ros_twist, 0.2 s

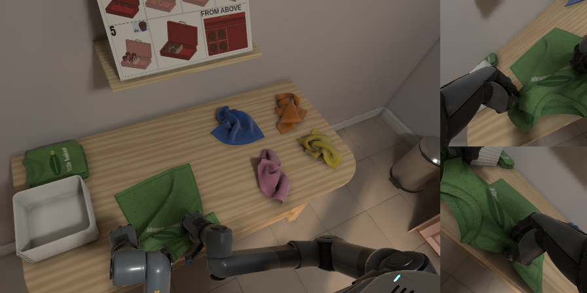R 466 79 786, 0 1 -100, 100 10 0, 26, tips 18 29 122, 26 71 124, 6 72 124, -15 69 121. L 486 262 860, 1 0 -100, -100 0 -1, 0, tips 16 -44 121, 24 -57 124, 6 -56 124, -13 -52 121. Base. Camera 175 228 1757, 48 -33 -81, -45 -89 10

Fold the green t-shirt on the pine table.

right_twist: {linear: {x: 0.000, y: 0.000, z: 0.000}, angular: {x: 0.00, y: 0.00, z: 0.00}}
right_gripper: {position: 0.000}
right_thumb: {thumb_x: 0.007, thumb_y: 0.069, thumb_z: -0.025}
right_index: {index_x: -0.004, index_y: -0.041, index_z: -0.010}
right_middle: {middle_x: 0.000, middle_y: -0.027, middle_z: -0.004}
right_ring: {ring_x: 0.001, ring_y: -0.014, ring_z: 0.000}
left_twist: {linear: {x: 0.000, y: 0.000, z: 0.000}, angular: {x: 0.00, y: 0.00, z: 0.00}}
left_gripper: {position: 0.000}
left_thumb: {thumb_x: 0.000, thumb_y: 0.000, thumb_z: 0.000}
left_index: {index_x: 0.000, index_y: 0.000, index_z: 0.000}
left_middle: {middle_x: 0.000, middle_y: 0.000, middle_z: 0.000}
left_ring: {ring_x: 0.000, ring_y: 0.000, ring_z: 0.000}
cmd_vel: {linear: {x: 0.000, y: 0.000}, angular: {z: 0.00}}
